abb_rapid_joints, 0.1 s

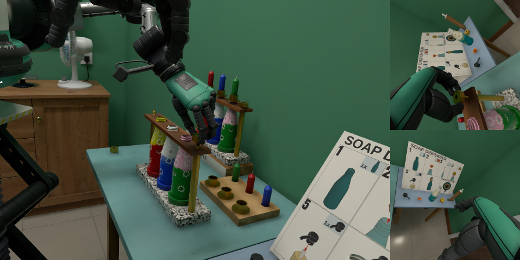R joints -3 120 24 113 102 -61 37, 473 -302 419, 0 1 -100, 100 0 0, 96, tips 15 -12 123, 24 105 124, 6 106 125, -10 40 66, -21 39 59. L joints 110 33 -112 109 53 -56 45, 530 40 222, 27 27 -92, -75 66 -3, 21, tips 15 -30 124, 24 -67 125, 6 -65 125, -10 -42 56, -22 -42 51. Torso joints 296. Base. Camera 589 -588 435, -10 95 -31, 99 14 9
T_ROB_R: MoveAbsJ [-2.5,119.8,23.8,113.0,102.4,-60.6,37.0], vmax, fine, tool0;
T_ROB_R: g_MoveTo 96.0;
T_ROB_R: Set_thumb [15.0,-12.3,123.0];
T_ROB_R: Set_index [23.7,105.4,124.3];
T_ROB_R: Set_middle [6.1,106.3,125.3];
T_ROB_R: Set_ring [-10.0,40.4,66.3];
T_ROB_R: Set_little [-21.1,38.8,59.4];
T_ROB_L: MoveAbsJ [109.7,33.1,-112.2,109.3,53.0,-55.6,44.6], vmax, fine, tool0;
T_ROB_L: g_MoveTo 21.1;
T_ROB_L: Set_thumb [14.8,-29.9,123.8];
T_ROB_L: Set_index [24.3,-66.7,125.1];
T_ROB_L: Set_middle [5.7,-65.2,124.8];
T_ROB_L: Set_ring [-9.8,-41.9,56.0];
T_ROB_L: Set_little [-21.9,-41.7,50.7];
Set_torso [296.1];
Set_base [0.0,0.0,0.0];

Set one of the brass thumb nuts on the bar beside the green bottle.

T_ROB_R: Set_thumb [14.9,-12.0,123.1];
T_ROB_R: Set_index [23.1,105.6,124.3];
T_ROB_R: Set_middle [5.9,106.3,125.3];
T_ROB_R: Set_ring [-10.2,40.0,65.6];
T_ROB_R: Set_little [-21.6,38.5,60.0];
T_ROB_L: MoveAbsJ [109.1,33.0,-112.4,109.2,52.0,-55.5,45.1], vmax, fine, tool0;
T_ROB_L: g_MoveTo 6.3;
T_ROB_L: Set_thumb [15.9,-42.9,120.2];
T_ROB_L: Set_index [23.1,-59.0,123.2];
T_ROB_L: Set_middle [6.0,-59.5,122.7];
T_ROB_L: Set_ring [-9.9,-41.7,56.3];
T_ROB_L: Set_little [-21.4,-41.3,50.9];
Set_base [-0.1,-0.1,0.0];
